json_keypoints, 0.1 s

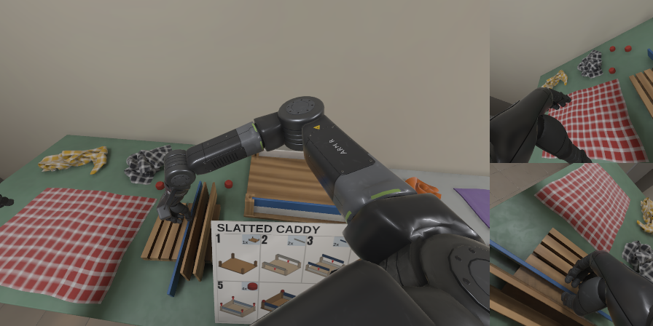R 402 25 99, -15 -27 -95, 44 84 -31, 15, tips 15 32 124, 21 61 125, 4 62 125, -12 63 122, -28 64 109. L 401 339 313, 0 0 -100, -98 17 0, 96, tips 15 12 123, 21 -106 124, 4 -106 125, -13 -107 122, -28 -104 102. Base. Head -25 45. Camera 65 -32 630, 64 -30 -71, -42 -91 0
{"right": {"points": [419.6, 58.0, 213.1, 393.8, 10.5, 104.6, 409.3, 39.7, 93.7], "thumb": [15.1, 31.6, 124.1], "index": [21.3, 61.5, 124.9], "middle": [3.9, 61.6, 125.0], "ring": [-12.1, 62.9, 121.8], "little": [-28.1, 64.0, 109.3]}, "left": {"points": [400.3, 339.0, 433.1, 343.7, 349.2, 312.9, 457.9, 329.0, 313.4], "thumb": [15.1, 12.0, 123.1], "index": [21.1, -105.7, 124.2], "middle": [4.0, -106.2, 125.3], "ring": [-12.5, -106.9, 121.6], "little": [-28.1, -104.4, 102.2]}, "base": [0.0, 0.0, 0.000], "head": [-0.438, 0.784]}

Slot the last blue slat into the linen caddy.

{"right": {"points": [419.3, 57.3, 207.1, 393.6, 9.7, 98.6, 409.2, 39.2, 87.7], "thumb": [15.3, 31.5, 124.1], "index": [21.1, 61.0, 124.9], "middle": [3.9, 61.0, 124.9], "ring": [-12.1, 62.8, 121.8], "little": [-28.0, 64.1, 109.3]}, "left": {"points": [400.3, 338.9, 433.1, 343.8, 349.3, 312.8, 458.0, 329.1, 313.3]}}
